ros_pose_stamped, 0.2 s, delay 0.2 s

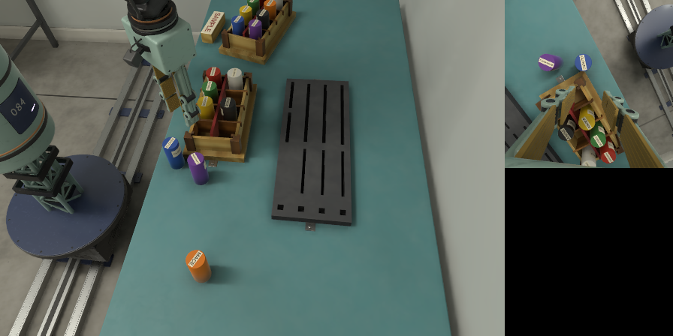R 672 -76 118, 0 2 -100, -80 60 1, 59. Camera 968 -684 775, -13 56 -82, 99 14 -5
pose: {position: {x: 0.6718, y: -0.0764, z: 0.1178}, orientation: {x: -0.448, y: 0.894, z: 0.007, w: 0.004}}
gripper: {position: 0.0588}

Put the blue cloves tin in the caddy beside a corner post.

pose: {position: {x: 0.6509, y: -0.1377, z: 0.1055}, orientation: {x: -0.477, y: 0.879, z: -0.001, w: 0.002}}
gripper: {position: 0.0586}
